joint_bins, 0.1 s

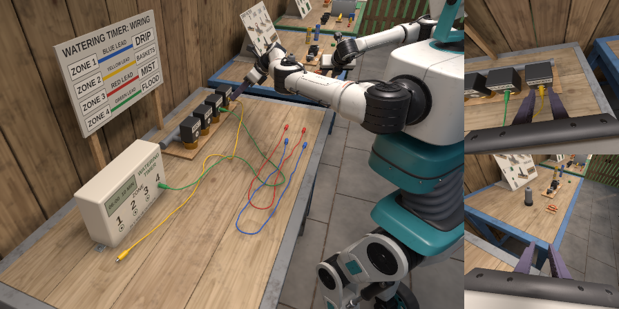R joints 94 28 -102 100 -133 94 108, 604 -201 144, 61 -41 -68, -56 -83 0, 35. L joints 83 4 -89 39 -134 75 79, 744 186 93, 50 38 -78, 60 -80 0, 33. Torso joints 355. Base. Camera -302 843 691, 69 -42 -59, -53 -85 -1

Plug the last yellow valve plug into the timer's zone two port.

128 128 128 128 128 128 128 69 131 137 128 151 127 138 136 77 128 128 128 128
